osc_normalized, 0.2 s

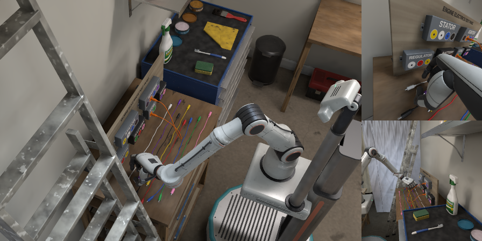R 676 313 42, 41 16 -90, 66 -73 17, 18, tips 24 39 155, 24 94 156, 9 62 106, -14 57 94, -31 56 84. Base. Camera 177 1174 1737, 20 -58 -79, -92 -38 5

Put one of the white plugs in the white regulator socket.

[0.074, 0.074, -0.088, 0.000, 0.000, 0.000, 0.74, 0.000, 0.000, 0.000, 0.000, 0.000, 0.000, 0.000, 0.000, 0.000, 0.000, 0.000, 0.000, 0.000, 0.000, 0.000, 0.000, 0.000, 0.000]
